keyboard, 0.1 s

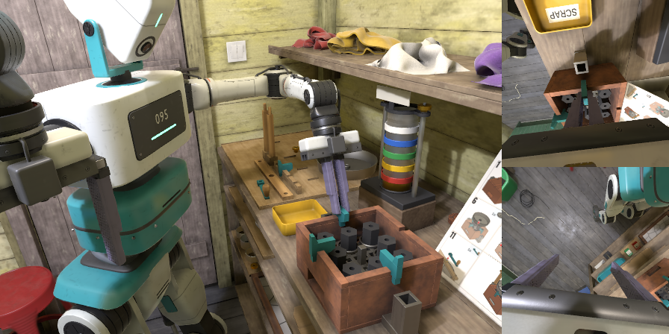R -232 266 317, 0 100 0, 61 0 79, 128. L 172 421 711, 10 91 -39, 96 0 26, 11. Base. Camera 1403, -3 40 92, 100 7 0

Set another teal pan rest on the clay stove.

L> f2 x11
